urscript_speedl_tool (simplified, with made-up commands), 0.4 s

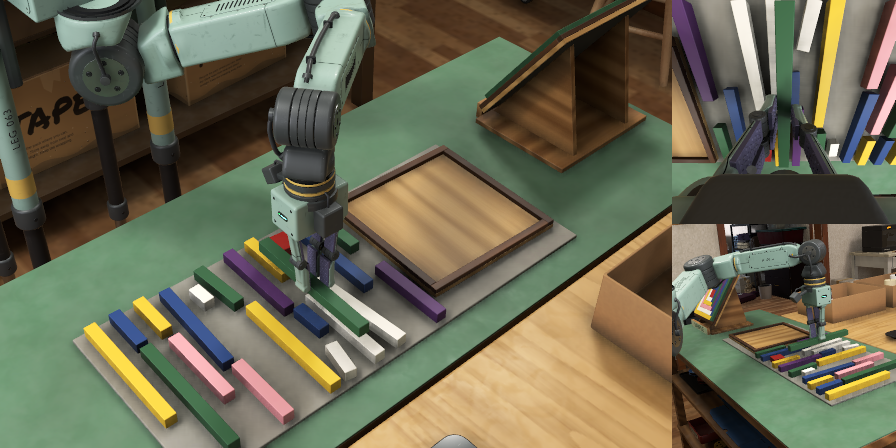R -31 889 920, 1 100 -2, -77 -1 -64, 17. Base. Camera 1769, 0 66 75, 100 0 0

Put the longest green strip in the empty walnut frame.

speedl(in_tool([-0.038, -0.208, 0.000, 0.01, 0.03, 0.02]), a=5)
rq_move(233)
set_base([0.000, 0.000, 0.000])
